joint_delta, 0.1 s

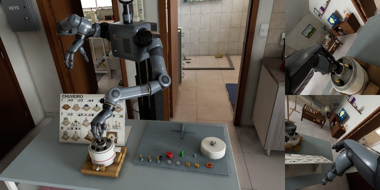R joints 92 48 -59 104 -111 94 -108, 505 24 1291, 0 0 -100, 100 0 0, 96, tips 17 -13 122, 29 106 123, 6 107 125, -18 107 121. L joints 17 36 -17 93 8 -55 31, 670 352 1019, 23 16 -96, -97 -7 -24, 0, tips 17 -41 123, 24 -57 125, 6 -54 124, -13 -42 57. Torso joints 806. Camera 1138 1142 1717, -63 -61 -48, -66 74 -8

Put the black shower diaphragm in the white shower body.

L501501504498519498496500t502485494i499509497m500505497r500501500
